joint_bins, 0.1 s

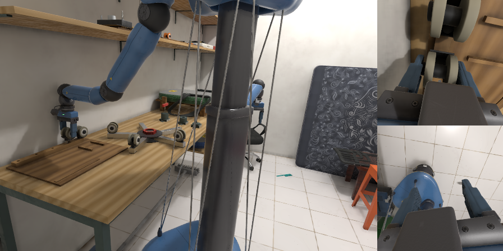R joints 69 -2 115 0 -113 -34, 199 -523 128, 0 0 -100, -57 -82 0, 76. L joints 29 32 58 -3 -90 -83, 546 487 75, -3 5 -100, -81 -59 0, 57. Torso joints 720. Base. Camera -716 576 483, 80 -53 -29, -54 -84 5

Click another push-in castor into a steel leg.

128 128 128 128 128 128 206 128 127 136 128 120 128 129 128 128 128 128
